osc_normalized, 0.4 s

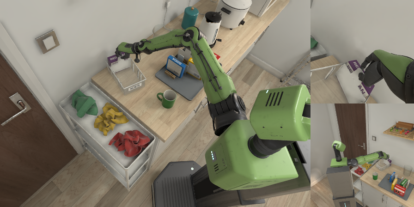R 467 -707 136, 20 -20 -96, 84 -47 27, 3, tips 18 45 119, 21 66 124, 2 60 122, -10 40 66. Base. Camera 422 162 1049, -13 -50 -85, -99 8 10

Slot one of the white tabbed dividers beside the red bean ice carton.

[0.000, 0.000, 0.000, 0.000, 0.000, 0.000, 0.40, -0.020, -0.122, 0.031, 0.010, 0.029, 0.007, 0.017, 0.049, 0.013, 0.000, 0.000, 0.000, 0.000, 0.000, 0.000]
